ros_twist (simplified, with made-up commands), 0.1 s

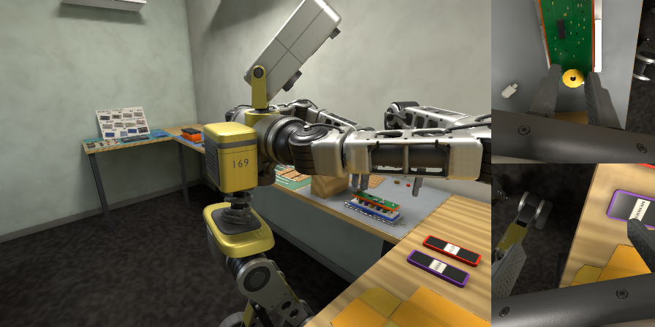R 327 -228 191, 0 -1 -100, 65 -76 0, 110. L 449 -22 77, 0 0 -100, -99 10 0, 27. Base. Camera -287 -638 498, 37 87 -33, 92 -40 -4

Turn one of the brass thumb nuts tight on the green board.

right_twist: {linear: {x: 0.000, y: 0.000, z: 0.000}, angular: {x: 0.00, y: 0.00, z: 0.00}}
right_gripper: {position: 0.110}
left_twist: {linear: {x: 0.000, y: 0.000, z: 0.000}, angular: {x: 0.00, y: 0.00, z: 1.94}}
left_gripper: {position: 0.027}
cmd_vel: {linear: {x: 0.000, y: 0.000}, angular: {z: 0.00}}
